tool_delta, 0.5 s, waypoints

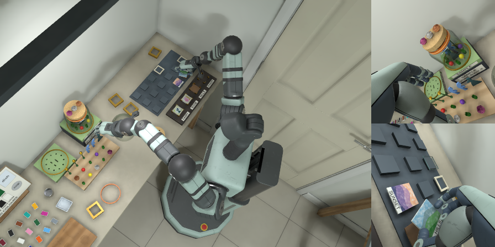R 192 1481 943, 0 100 -1, -98 0 22, 26, tips 13 13 91, 14 65 91, 5 37 55, -8 35 49. L -156 1259 475, 0 100 0, 96 0 -28, 81, tips 13 10 103, 18 -89 104, 3 -89 105, -11 -90 102. Base. Camera 1526, 13 91 39, 99 -14 0

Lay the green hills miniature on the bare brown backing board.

R520473500500499569485t500504499i501495498m500500500r500500500 L500500500
